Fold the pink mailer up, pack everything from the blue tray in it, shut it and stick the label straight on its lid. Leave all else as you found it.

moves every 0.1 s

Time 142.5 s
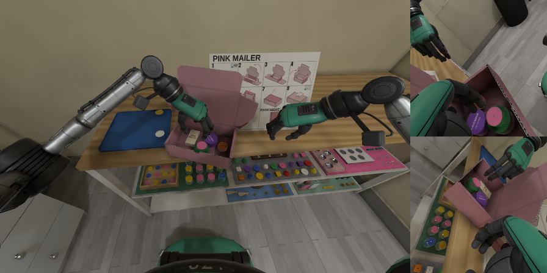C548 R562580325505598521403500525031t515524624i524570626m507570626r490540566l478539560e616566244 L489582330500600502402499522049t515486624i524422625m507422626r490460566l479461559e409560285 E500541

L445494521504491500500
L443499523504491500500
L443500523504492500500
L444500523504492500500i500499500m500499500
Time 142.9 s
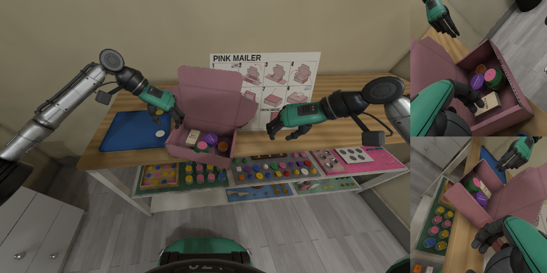C548 R562580325505598520403500525031t515524624i524570626m507570626r490540566l478539560e617566244 L464581340500600508400499509049t515486624i524422625m507422626r490460566l479461559e398557277 E500541

L448500527504491500500
L454500534505490500500t500501500i500498500m500498500
L469500545505491500500e506491511
L484500555504491501500t500502500i500498500m500498500
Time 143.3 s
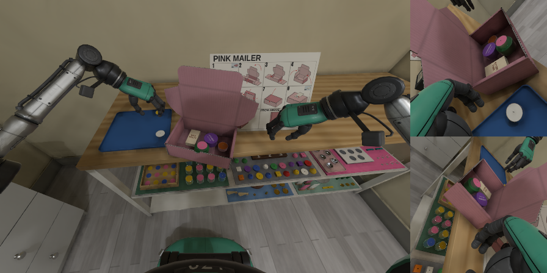C548 R562580325505598521403500525031t515524624i524570626m507570626r490540566l478539560e617566244 L447581358499599515400500495051t515486624i524420625m507420626r490460566l479461559e395554276 E500541

L494499560504491501500
L497503558505492500500t500502500i500498500m500498500
L498518547504494500500
L498531532503495501500
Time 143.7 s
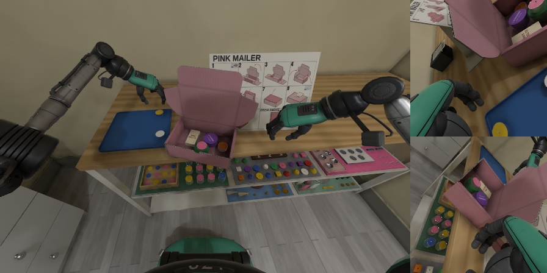C548 R562580325505598520403500525031t515524624i524570626m507570626r490540566l478539560e617566244 L445586380498598518401501484055t514488624i524418625m507418626r490460566l479461559e409550289 E500541

L499524516
hold
hold
L501500500
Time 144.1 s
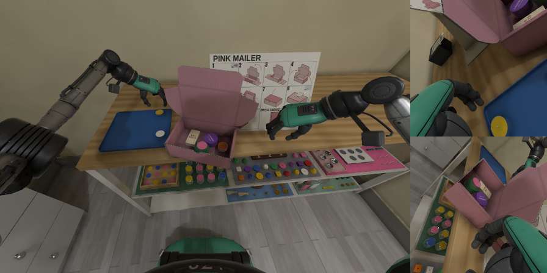C548 R562580325505598521403500525031t515524624i524570626m507570626r490540566l478539560e617566244 L445590382496598520402500483055t514488624i524418625m507418626r490460566l479461559e412551290 E500541

hold
hold
hold
hold
L499511500
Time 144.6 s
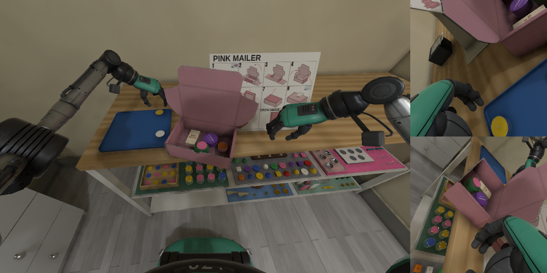C548 R562580325505598520403500525031t515524624i524570626m507570626r490540566l478539560e617566244 L445590383496598520402500483055t514488624i524418625m507418626r490460566l479461559e413551290 E500541

L499522500
L500525500
L500521500
L500515500
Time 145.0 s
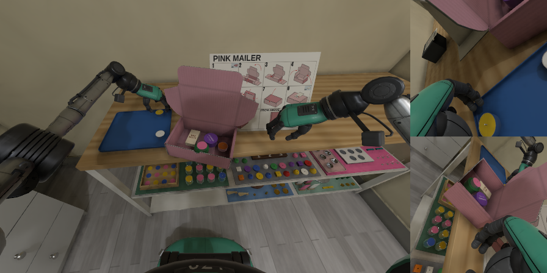C548 R562580325505598520403500525031t515524624i524570626m507570626r490540566l478539560e617566244 L444600383496598520402500483055t514488624i524418625m507418626r490460566l479461559e414554290 E500541

L500509500
L500504500
hold
L500500500
Lt501497500i499503500m500503500
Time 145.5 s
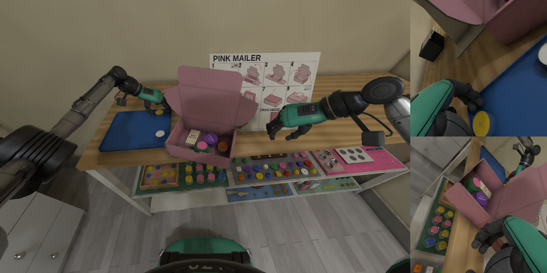C548 R562580325505598520403500525031t515524624i524570626m507570626r490540566l478539560e617566244 L444603383496598520402500483055t514488624i524418625m507418626r490460566l479461559e415555290 E500541

Lt501494500i499505500m500505500
Li500505500m500505500
Lt500496500i500505500m500506500
Lt500496500i500505500m500506500
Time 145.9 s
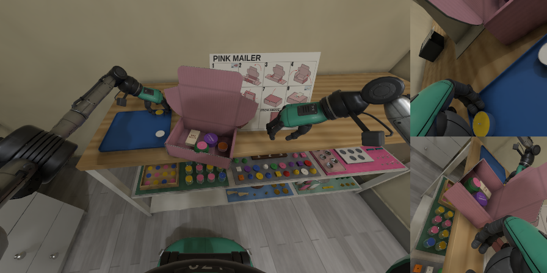C548 R562580325505598520403500525031t515524624i524570626m507570626r490540566l478539560e617566244 L444603383496598520402500483043t515482624i524424625m507425626r490460566l479461559e415555290 E500541

Li500505500m500506500
Lt500496500i500505500m500506500
Lt500496500i500505500m500506500
Lt500496500i500505500m500506500
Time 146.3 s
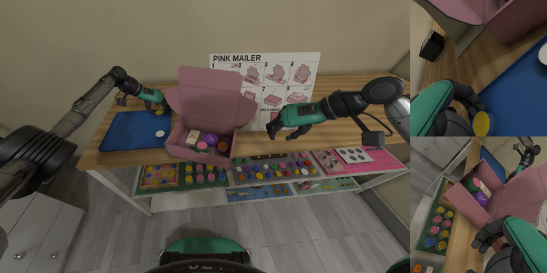C548 R562580325505598520403500525031t515524624i524570626m507570626r490540566l478539560e617566244 L444603383496598520402500483034t515479624i524430625m507431626r490460566l479461559e415555290 E500541

Lt500501500i500505500m500500499
Lt500499500i500501500m500502499
Lt500492498i500502499m499505498r500500499l500500499
Lt501484497i499504499m499508498r500500497l500500498
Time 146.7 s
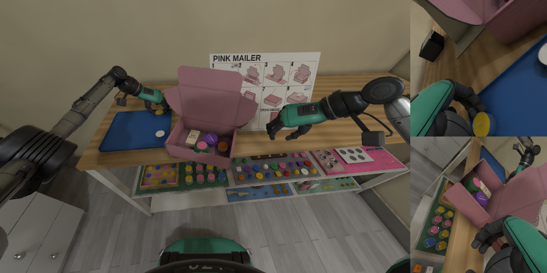C548 R562580325505598520403500525031t515524624i524570626m507570626r490540566l478539560e617566244 L444603383496598520402500483033t515479624i524432625m506432625r490460566l479461559e415555290 E500541

Lt501480495i499507498m499509497l501500497
Lt501482496r500500497
Li499508498m500510497r500500497l501499497
Lr500500497
Lt500483496r500500497l500500498
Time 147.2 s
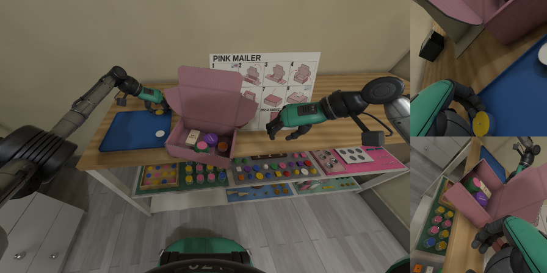C548 R562580325505598520403500525031t515524624i524570626m507570626r490540566l478539560e617566244 L444603383496598520402500483031t516478624i524432625m506432626r490460561l479460555e415555290 E500541

Lr500500497l500500498
L500496499
L500476499
L500457498r500499498l500499498
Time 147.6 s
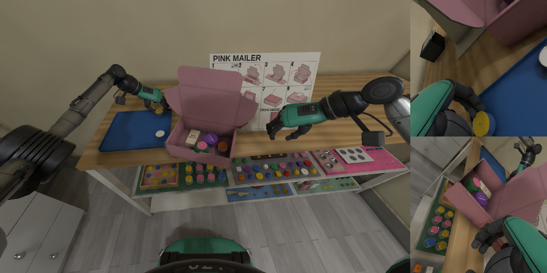C548 R562580324505598520403500525031t515524624i524570626m507570626r490540566l478539560e617566244 L444599383496598520402500483031t516478624i524432625m506432626r490460559l479460553e414554290 E500541

L502454486500503500500e481488494
L503462471500506500500
L503475458500508500500r499499499l500499499
L504485450500509500500
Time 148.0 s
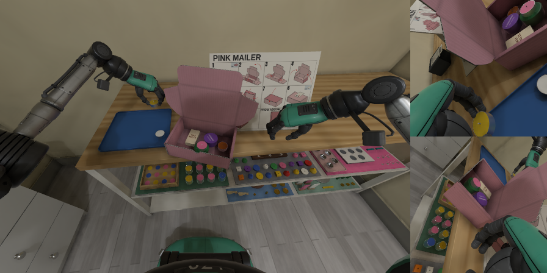C548 R562579324505598520403500525031t515524624i524570626m507570626r490540566l478539560e617566244 L446582372497598521401500490031t515478624i524432625m506432626r490459557l478459551e403552284 E500541

L505491446499510500500
L508492447499510499500r500498499
L519494454499510499500
L532496464499509500500
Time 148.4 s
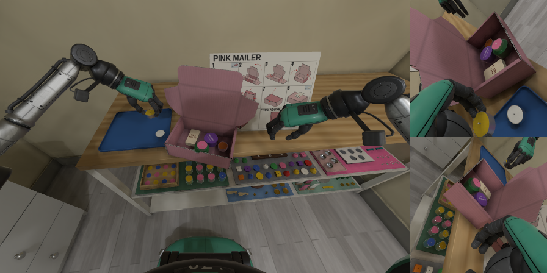C548 R562579324505598520403500525031t515524624i524570626m507570626r490540566l478539560e617566244 L451579350501598522400500504031t516478624i524432625m506432626r490457556l478458551e392555273 E500541

L544498477499507500500e507502506
L552499487499506500500
L554499490499506499500
L554500490499506499500
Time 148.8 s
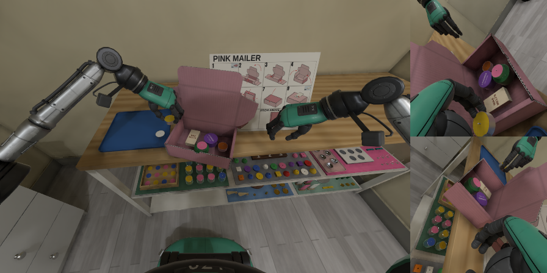C548 R562580325505598520403500525031t515524624i524570626m507570626r490540566l478539560e617566244 L471578342503598521401500514031t516478624i524432625m506432626r490457556l478458551e398557278 E500541

L553500490500506500500
L553500491500505500500
L553501491500505499500
L550506492500505499500
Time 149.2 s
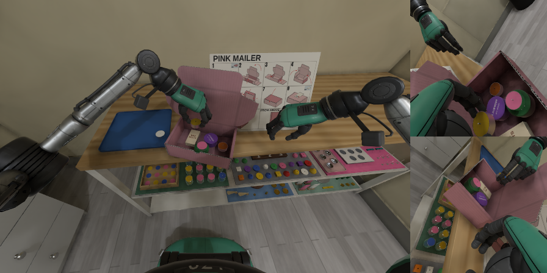C548 R562580325505598520403500525031t515524624i524570626m507570626r490540566l478539560e617566244 L495579338504598520403500522031t516478624i524432625m506432626r490457556l478458551e411559286 E500541

L536522496
L519538501501502500500
L506536502e502511495
L501524500500500499500
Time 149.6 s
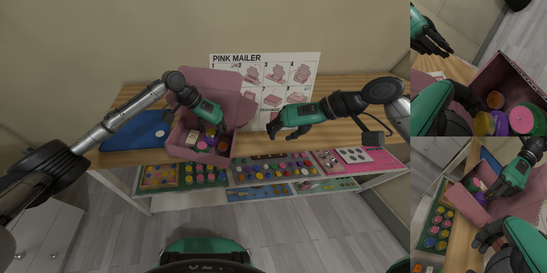C548 R562580325505598520403500525031t515524624i524570626m507570626r490540566l478539560e617566244 L505591338505598520403499526031t516478624i524432625m506432626r490457556l478458551e418564287 E500541

L499513500
L499508500t499487498i499506499m500507498
L500504500t500496499i500502499m500503499
Lt500501500i500499500m500499500
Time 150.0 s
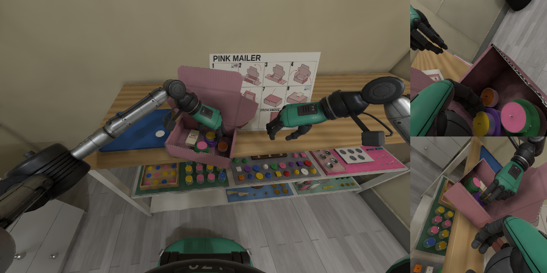C548 R562580325505598520403500525031t515524624i524570626m507570626r490540566l478539560e617566244 L505596338505598520403500526032t515478624i524432625m506432626r490457556l478458551e417565286 E500541

Li500498500
Lt500501500i500498500m500498500
Lt500502500i500497500m500498500
Lt500506500i500494500m500493500r500501501l500501501
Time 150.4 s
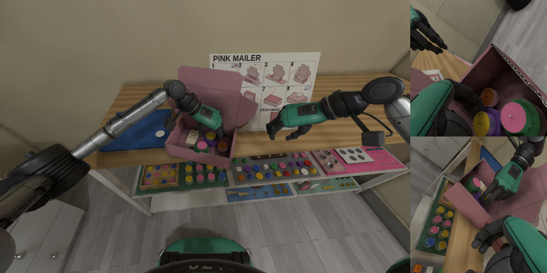C548 R562580325505598520403500525031t515524624i524570626m507570626r490540566l478539560e617566244 L505596338505598520403500526036t515480624i524429625m506429626r490457556l478458551e417565286 E500541

Lt500506500i500493500m500492499r500501502
Lt500503500r500502506l500501504
Li500497500r500501504
Ll501501506
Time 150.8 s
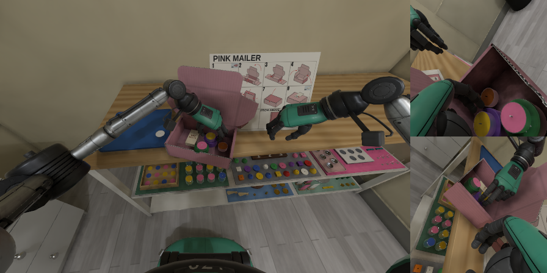C548 R562580325505598520403500525031t515524624i524570626m507570626r490540566l478539560e617566244 L505596338505598520403500526048t515485624i524423625m506422625r490459560l478460554e417565286 E500541

Lr500502503
Lr500502503l501501504
Lr500501503
Lr500500502
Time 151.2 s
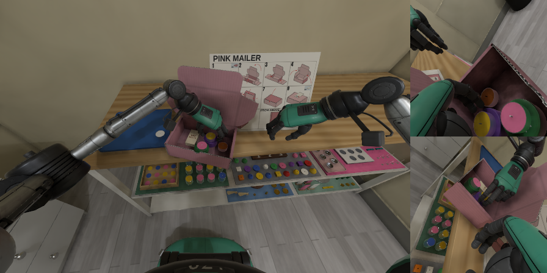C548 R562580325505598520403500525031t515524624i524570626m507570626r490540566l478539560e617566244 L505596338505598520403500526048t515485624i524422625m506421625r490461564l479461559e417565286 E500541

L499495499
L496474498500498500500r500499501
L490455498500495500500r500499501
L473464501498486499500r500499501
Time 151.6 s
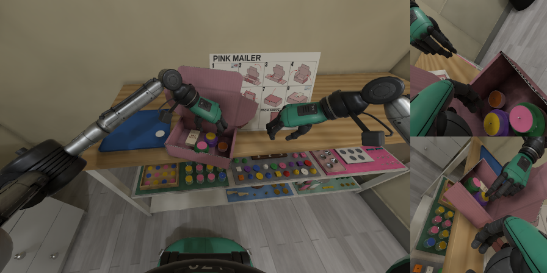C548 R562580325505598520403500525031t515524624i524570626m507570626r490540566l478539560e617566244 L503585337505598520403500522048t515485624i524422625m506421625r490460565l479461559e416562287 E500541

L456483505497477498500
L448495508496473498500
L448498509496472498500
L449500509496472498500
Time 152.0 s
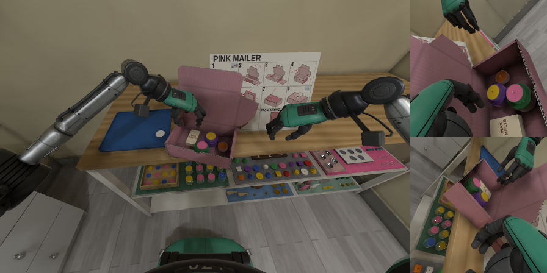C548 R562580325505598520403500525031t515524624i524570626m507570626r490540566l478539560e617566244 L483581340501599516401504484048t515485624i524422625m506421625r490460566l479461559e401560278 E500541

L449500509497472498500e467491472
L449500509497472498500e470488473
L451500508496472498500t500501500i500499500
L462500507496472498500
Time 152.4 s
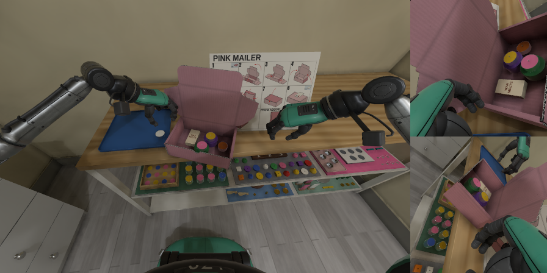C548 R562579324505598520403500525031t515524624i524570626m507570626r490540566l478539560e617566244 L460581344498599511417505444048t515485624i524422625m506421625r490460566l479461559e388556266 E500541

L475500507497472498500t500502500i500498500m500498500
L487500506497472498500
L494500504496472498500t500502500i500497500m500497500
L499501503496472498500t500502500
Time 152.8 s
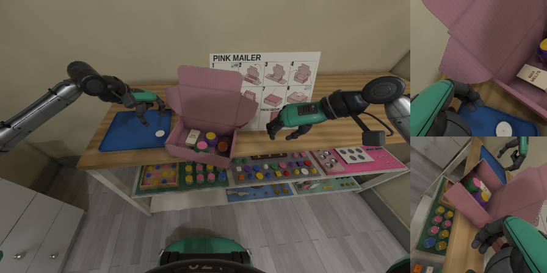C548 R562579324505598520403500525031t515524624i524570626m507570626r490540566l478539560e617566244 L453581346499600505448503415052t515487624i524420625m506419625r490460566l479461559e385555263 E500541

L501505504497473498500t500502500i500498500m500498500
L501519503498477499500
L501530502498482499500t500501500
L501523501
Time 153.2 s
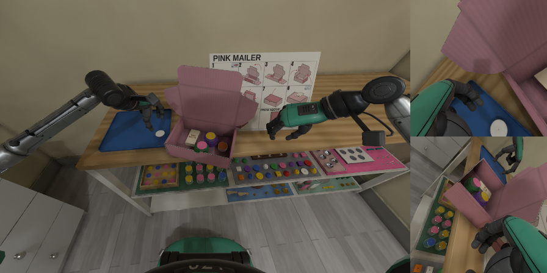C548 R562579324505598520403500525031t515524624i524570626m507570626r490540566l478539560e617566244 L453588347500600500480500402056t515488624i524418625m506418625r490460566l479461559e388559265 E500541

L500508500500497500500
hold
hold
L500511500
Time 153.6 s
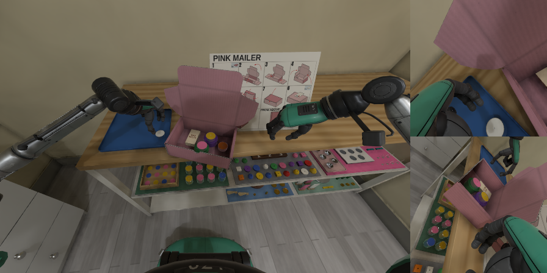C548 R562579324505598521403500525031t515524624i524570626m507570626r490540566l478539560e617566244 L453590347500600500483500401056t515489624i524418625m506418625r490460566l479461559e389560265 E500541

L499522500
L499525499
L500521500
L500516500
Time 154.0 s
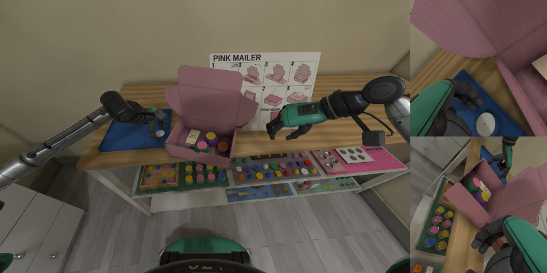C548 R562579324505598520403500525031t515524624i524570626m507570626r490540566l478539560e617566244 L453600347500600500483500401056t515489624i524418625m506418625r490460566l479461559e389563263 E500541

L500510500
hold
L500501500
hold
Lt500495500i500505500m500505500
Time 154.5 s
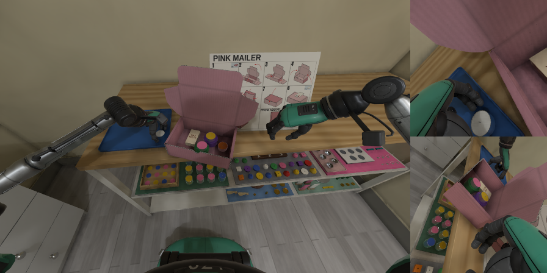C548 R562579324505598520403500525031t515524624i524570626m507570626r490540566l478539560e617566244 L453603347500600500483500401056t515489624i524418625m506418625r490460566l479461559e389564262 E500541

hold
Lt500495500i500505500
Lt500496500i500505500m500504500
Lt500496500i500505500m500504500
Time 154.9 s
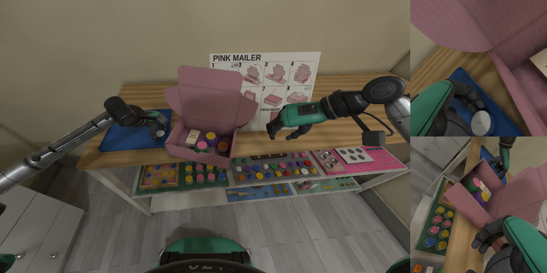C548 R562579324505598520403500525031t515524624i524570626m507570626r490540566l478539560e617566244 L453603347500600500483500401045t515483624i524424625m506423625r490460566l479461559e389564262 E500541

Lt500496500i500505500m500504500
Lt500496500i500504500m500504500
Lt500496500i500504500m500504500
Lt500496500i500504500m500504500
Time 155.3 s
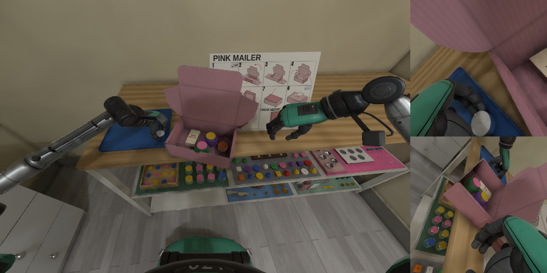C548 R562579324505598520403500525031t515524624i524570626m507570626r490540566l478539560e617566244 L453603347500600500483500401035t515479624i524429625m506428625r490460566l479461559e389564262 E500541

Lt500496500i500504500m500504500
Lt500501500i500499500m500504500
Lt500495499i500502499m500501499
Lt501488498i499505499m500503499r500500498l500500498
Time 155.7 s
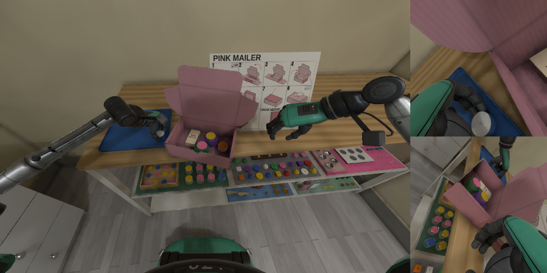C548 R562579324505598520403500525031t515524624i524570626m507570626r490540566l478539560e617566244 L453603347500600500483500401033t515478624i524431625m506430625r490460566l479461559e389564262 E500541

Lt501483496i499507498m500505498r500500497
Lt501488498i499506499m500505499l501500497
Lt501488497i499507498m500506498r500500497
Lm500507498r500500497l501499497
Lt501488497
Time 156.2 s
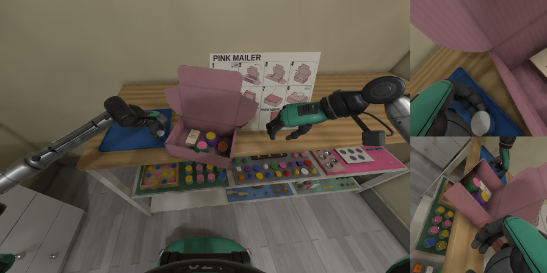C548 R562579324505598520403500525031t515524624i524570626m507570626r490540566l478539560e617566244 L453603347500600500483500401031t515477624i524431625m506430625r490460562l479461556e389564262 E500541

Lt501487497i499507499r500500497l500500498
L500487499t502486497l500500498
L500465499r500499497l500500498
L500449499l500499498e498483511
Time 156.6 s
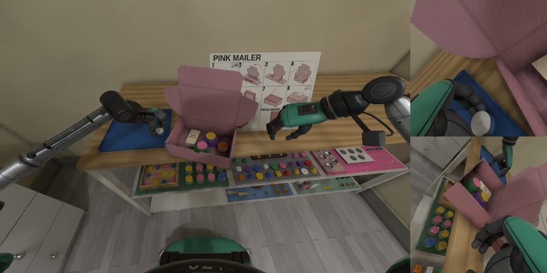C548 R562579324505598520403500525031t515524624i524570626m507570626r490540566l478539560e617566244 L453596347500600500483500401031t515477624i524431625m506431625r491460559l479460553e389562263 E500541

L500444499500501500500t501485497i499508498
L511456495499503500500t501483496i499509498m500507498r499499499l500499499
L530478490499505500500m500508498r499499499l500499499
L545494488500505500500t502483496
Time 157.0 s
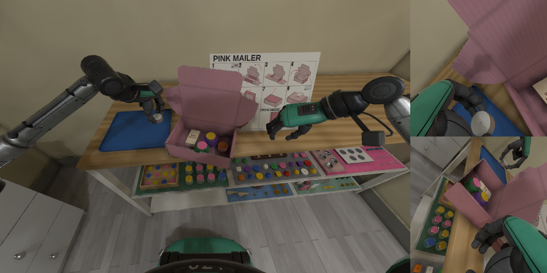C548 R562580325505598521403500525031t515524624i524570626m507570626r490540566l478539560e617566244 L459578345500600500479500402031t515476624i524431625m506431625r490458557l478459551e391558270 E500541

L552499488500504500500r500499499
L553502489500503500500
L552506490500502500500
L540520492
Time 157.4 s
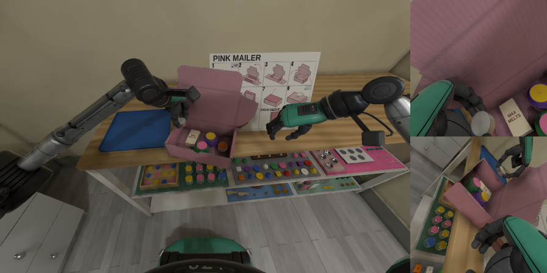C548 R562580324505598520403500525031t515524624i524570626m507570626r490540566l478539560e617566244 L481580340500600500474500403030t515477624i524432625m506431625r490458556l478459551e404562280 E500541

L521539496e509514497
L507543498e499513490
L500532499
L499519500
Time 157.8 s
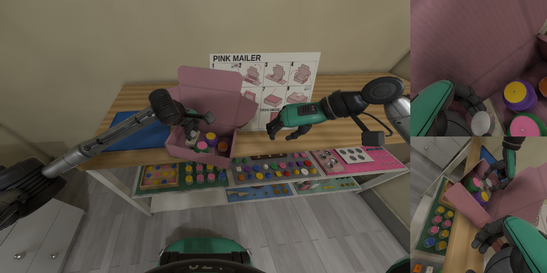C548 R562580325505598520403500525031t515524624i524570626m507570626r490540566l478539560e617566244 L487595339500600500474500403030t515477624i524432625m506431625r490458556l478459551e407568278 E500541

L500511500
L500506500t501491499i499504499m500504499
Lt500499500i500501500m500501500
L499500500t500501500i500499500m500499500
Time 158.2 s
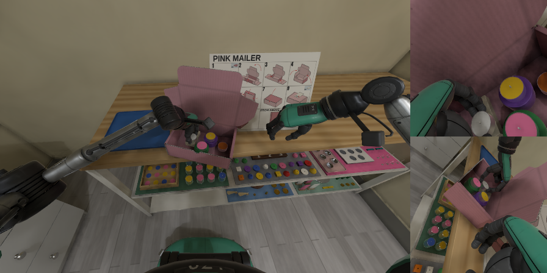C548 R562580325505598520403500525031t515524624i524570626m507570626r490540566l478539560e617566244 L487598339500600500474500403032t515478625i524431625m506430625r490458556l478459551e406569277 E500541

Lt500501500i500498500m500498500
Lt500501500i500497500m500497500
Lt500502500i500497500m500497500
Lt500507500i500492500m500493500r500500503l500500502
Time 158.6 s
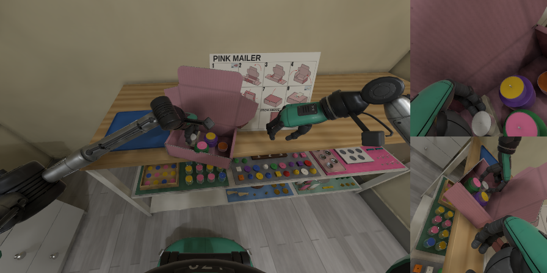C548 R562580325505598520403500525031t515524624i524570626m507570626r490540566l478539560e617566244 L487598339500600500474500403037t515479625i524428626m506427626r490458556l478459551e406569277 E500541

Lt500506500r500501504l500501503
Lr500503504l501502506
Lr500501505
Ll500500503
